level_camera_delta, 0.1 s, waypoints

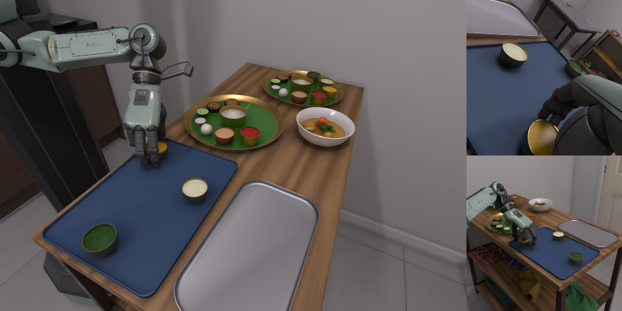R -187 426 511, 0 100 0, -6 0 -100, 68, tips 19 13 148, 31 100 150, 8 100 150, -13 48 79. Base. Camera 456, 2 65 76, 100 -4 0

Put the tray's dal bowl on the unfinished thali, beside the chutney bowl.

R499499500500500500500t500500500i500500500m500500500r500500500 B500500500
